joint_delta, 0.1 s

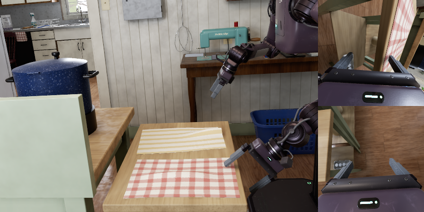R joints 0 43 -43 131 -7 -78 65, 403 -121 794, 56 0 -83, 0 -100 0, 110. L joints -55 41 22 100 -11 1 -45, 345 495 687, 77 1 -64, 64 1 77, 110. Torso joints 673. Camera 449 1464 1224, 13 -95 -29, -99 -11 -8

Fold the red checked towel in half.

R501501499500500500500500 L500501498497498498500500
